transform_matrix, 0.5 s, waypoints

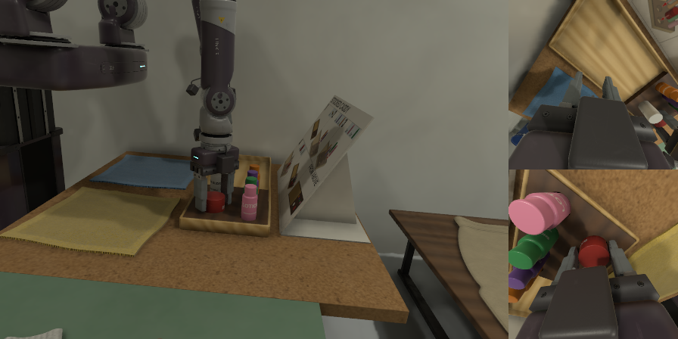R 371 -109 825, 0 0 -100, -71 -71 0, 58. L 345 220 924, 16 10 -98, 53 -85 0, 40. Base. Camera 471 -805 1134, -2 95 -31, 100 5 8
right matrix: 0.706 -0.708 0.004 0.371 -0.708 -0.706 -0.001 -0.109 0.004 -0.002 -1.000 0.825; gripper: 0.058
left matrix: 0.834 0.527 0.162 0.345 0.517 -0.850 0.101 0.220 0.191 0.000 -0.982 0.924; gripper: 0.040
base: 0.000 0.000 0.000

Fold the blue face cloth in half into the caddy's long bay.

right matrix: 0.809 -0.587 0.006 0.355 -0.587 -0.809 0.000 -0.104 0.005 -0.003 -1.000 0.885; gripper: 0.040
left matrix: 0.685 0.719 0.115 0.323 0.713 -0.694 0.094 0.224 0.147 0.017 -0.989 0.904; gripper: 0.039
